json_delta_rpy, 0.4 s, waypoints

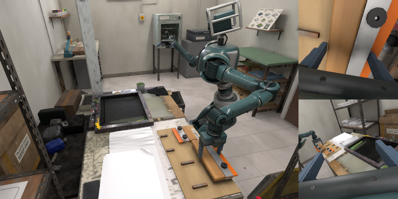R 467 -229 375, 7 100 -7, 100 -8 -5, 110. L 26 623 57, 2 2 -100, -87 -49 -2, 85. Base. Camera 88 1324 701, 28 -84 -47, -95 -31 -2

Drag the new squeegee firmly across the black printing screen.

{"right": {"position": {"x": 0.2, "y": -0.3, "z": -0.4}}, "left": {"position": {"x": -1.4, "y": -0.2, "z": -21.3}, "rotation": {"roll": -0.2, "pitch": 0.4, "yaw": 0.0}, "grip": 0.42}}
